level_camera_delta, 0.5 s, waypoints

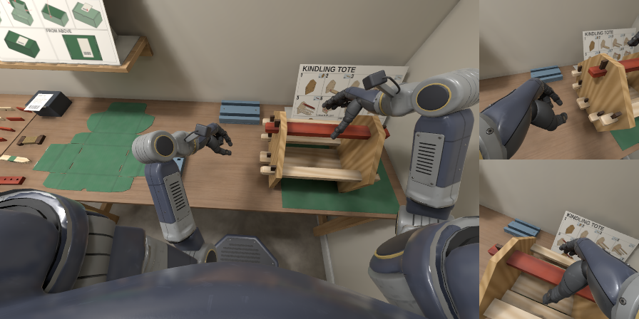R 266 383 356, -34 94 3, 8 0 100, 96, tips 15 -12 123, 21 106 124, 4 106 125, -13 107 121, -28 104 103. L -35 462 309, 60 80 -4, -6 0 -100, 8, tips 15 -30 124, 15 -63 125, 6 -44 74, -10 -40 66, -21 -39 59. Base. Head 4 60. Camera 1534, 0 87 50, 100 0 0

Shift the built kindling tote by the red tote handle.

R500516500500500500475t500517502i500483502m500485500r500484500l500491505 L500500500500500500501t500499500i500500500m500500500r500500499l500500499 B500500500 E499500
